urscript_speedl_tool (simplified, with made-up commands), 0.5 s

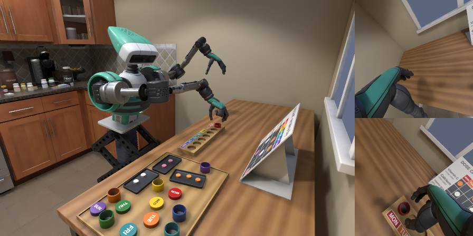R 234 388 1058, -1 100 3, 97 2 -23, 50, tips 15 14 125, 24 79 125, 6 80 125, -10 40 65, -21 39 59. L 258 156 1335, 1 100 0, -100 1 1, 96, tips 15 12 123, 21 -106 124, 4 -106 125, -13 -107 122, -28 -104 102. Base. Camera 464, 0 34 94, 100 0 0

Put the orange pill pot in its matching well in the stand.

right: speedl(in_tool([-0.205, -0.093, -0.040, -0.01, -0.02, 0.00]), a=5)
right: rq_move(134)
right: set_thumb([0.000, 0.002, -0.001])
right: set_index([0.000, -0.005, 0.000])
right: set_middle([0.000, -0.004, 0.000])
right: set_ring([0.000, 0.000, 0.002])
right: set_little([0.001, 0.000, 0.000])
left: speedl(in_tool([0.000, 0.000, 0.000, 0.00, 0.00, 0.00]), a=5)
left: rq_move(0)
left: set_thumb([0.000, 0.000, 0.000])
left: set_index([0.000, 0.000, 0.000])
left: set_middle([0.000, 0.000, 0.000])
left: set_ring([0.000, 0.000, 0.000])
left: set_little([0.000, 0.000, 0.000])
set_base([0.000, 0.000, 0.000])
